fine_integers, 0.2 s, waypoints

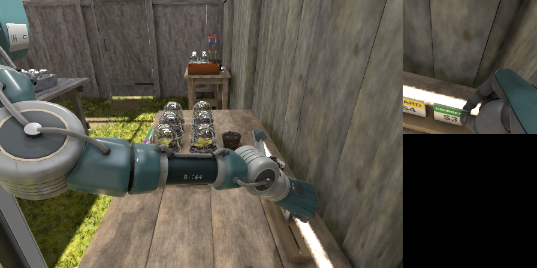R 660 -358 75, 24 37 -90, 88 -47 4, 0, tips 15 40 124, 16 53 125, 7 44 71, -10 41 63, -21 39 57. Base. Camera 312 -680 470, 31 85 -43, 94 -35 -1
66008,-35846,7492,-24640,-14969,-6046,0,1505,4004,12390,1638,5340,12521,652,4389,7099,-1010,4053,6331,-2107,3940,5669,0,0,0

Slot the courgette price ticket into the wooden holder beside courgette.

66018,-35809,10063,-24640,-14968,-6046,57,1613,4972,12127,1744,4589,12240,651,4390,6864,-1013,4057,6097,-2016,4041,5515,7,6,0
